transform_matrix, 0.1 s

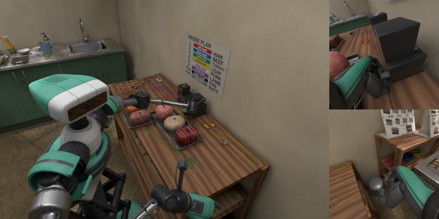R 538 -213 239, 18 56 -81, 94 -35 -3, 11, tips 18 28 106, 18 66 107, 6 44 74, -10 40 66, -21 39 60. L 567 596 20, 33 24 -91, 53 -85 -4, 12, tips 17 -28 106, 17 -66 108, 6 -44 72, -10 -40 63, -21 -39 56. Base. Camera 419 -602 905, -4 82 -57, 100 5 0
right matrix: 0.299 0.937 0.182 0.538 0.751 -0.349 0.560 -0.213 0.588 -0.030 -0.808 0.239; gripper: 0.011; thumb: 0.018 0.028 0.106; index: 0.018 0.066 0.107; middle: 0.006 0.044 0.074; ring: -0.010 0.040 0.066; little: -0.021 0.039 0.060
left matrix: 0.783 0.528 0.330 0.567 0.469 -0.849 0.245 0.596 0.409 -0.037 -0.912 0.020; gripper: 0.012; thumb: 0.017 -0.028 0.106; index: 0.017 -0.066 0.108; middle: 0.006 -0.044 0.072; ring: -0.010 -0.040 0.063; little: -0.021 -0.039 0.056
base: 0.000 0.000 0.000

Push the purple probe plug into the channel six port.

right matrix: 0.299 0.937 0.182 0.537 0.751 -0.349 0.560 -0.213 0.588 -0.030 -0.808 0.239; ring: -0.010 0.041 0.066
left matrix: 0.783 0.528 0.330 0.564 0.469 -0.849 0.244 0.595 0.409 -0.036 -0.912 0.043; middle: 0.006 -0.044 0.074; ring: -0.010 -0.040 0.065; little: -0.021 -0.039 0.058
